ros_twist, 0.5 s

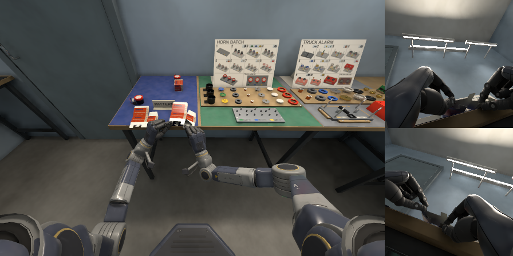R 561 31 2, 89 45 -1, 1 0 100, 0, tips 15 41 124, 17 52 125, 6 44 67, -9 40 59, -21 40 54. L 563 109 29, 65 -76 0, 0 -1 -100, 0, tips 15 -41 124, 17 -52 125, 6 -44 67, -10 -40 60, -21 -39 54. Base. Head 0 46. Camera 114 1 463, 70 0 -72, 0 -100 0

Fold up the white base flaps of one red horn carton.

right_twist: {linear: {x: 0.000, y: 0.000, z: 0.000}, angular: {x: 0.00, y: 0.00, z: 0.00}}
right_gripper: {position: 0.000}
right_thumb: {thumb_x: 0.000, thumb_y: 0.000, thumb_z: 0.000}
right_index: {index_x: 0.000, index_y: 0.000, index_z: 0.000}
right_middle: {middle_x: 0.000, middle_y: 0.002, middle_z: -0.007}
right_ring: {ring_x: -0.001, ring_y: 0.002, ring_z: -0.004}
right_little: {little_x: -0.001, little_y: 0.003, little_z: -0.004}
left_twist: {linear: {x: -0.006, y: -0.072, z: 0.047}, angular: {x: 0.00, y: 0.00, z: 0.00}}
left_gripper: {position: 0.000}
left_thumb: {thumb_x: 0.000, thumb_y: 0.000, thumb_z: 0.000}
left_index: {index_x: 0.000, index_y: 0.000, index_z: 0.000}
left_middle: {middle_x: 0.000, middle_y: -0.001, middle_z: -0.006}
left_ring: {ring_x: -0.001, ring_y: -0.002, ring_z: -0.004}
left_little: {little_x: -0.001, little_y: -0.003, little_z: -0.004}
cmd_vel: {linear: {x: 0.000, y: 0.000}, angular: {z: 0.000}}
head: {pan: 0.00, tilt: 0.00}
